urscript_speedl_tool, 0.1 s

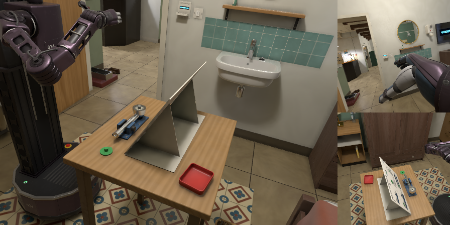R -268 185 1136, -31 42 85, 77 -40 49, 81, tips 13 -10 103, 18 89 104, 3 90 105, -11 90 102, -24 88 86. Base. Camera 1356, 4 50 87, 100 -9 0

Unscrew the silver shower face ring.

speedl(in_tool([-0.003, 0.000, -0.003, 0.00, 0.00, 0.00]), a=5)
rq_move(0)
set_thumb([0.000, 0.000, 0.000])
set_index([0.000, 0.000, 0.000])
set_middle([0.000, 0.000, 0.000])
set_ring([0.000, 0.000, 0.000])
set_little([0.000, 0.000, 0.000])
set_base([0.151, -0.107, 0.15])
